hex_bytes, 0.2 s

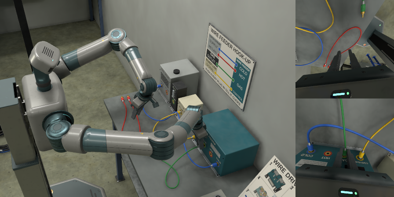R 287 1297 1193, 23 97 9, -37 1 93, 17. L -62 1225 1353, -27 94 21, -60 0 -80, 32. Base. Camera 1364, 0 63 77, 100 0 0

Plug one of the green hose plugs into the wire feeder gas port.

8157FE7FE800800800FF48047FC801800800800C0A800800800
